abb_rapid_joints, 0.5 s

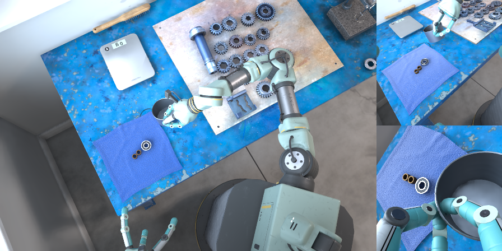R joints 57 72 -52 127 -130 72 -15, 500 -278 100, 58 35 -74, -44 -63 -64, 0, tips 0 -3 145, 9 6 146, -5 4 146. L joints 61 37 -22 119 -106 96 -105, 437 73 279, 12 -89 -44, -89 -29 34, 142, tips 0 82 147, 71 -41 147, -71 -41 147. Torso joints 348. Camera 336 17 1327, 6 -24 -97, -96 -28 1
T_ROB_R: MoveAbsJ [57.4,71.6,-52.3,127.1,-129.9,71.9,-14.9], vmax, fine, tool0;
T_ROB_R: g_MoveTo 0.0;
T_ROB_R: Set_thumb [0.0,-3.2,144.6];
T_ROB_R: Set_index [8.7,5.8,145.7];
T_ROB_R: Set_middle [-5.3,4.1,146.0];
T_ROB_L: MoveAbsJ [60.9,37.1,-22.1,119.4,-105.9,96.1,-105.3], vmax, fine, tool0;
T_ROB_L: g_MoveTo 142.1;
T_ROB_L: Set_thumb [0.0,82.0,146.6];
T_ROB_L: Set_index [71.1,-41.0,146.5];
T_ROB_L: Set_middle [-71.1,-41.0,146.5];
Set_torso [348.3];

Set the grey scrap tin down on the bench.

T_ROB_R: MoveAbsJ [36.4,84.5,-54.4,126.0,-152.1,36.6,-4.9], vmax, fine, tool0;
T_ROB_R: g_MoveTo 45.3;
T_ROB_R: Set_thumb [0.0,25.1,121.2];
T_ROB_R: Set_index [-26.8,-16.5,108.8];
T_ROB_R: Set_middle [31.3,-18.0,106.4];
T_ROB_L: MoveAbsJ [61.0,37.0,-22.2,119.3,-105.9,96.1,-105.4], vmax, fine, tool0;
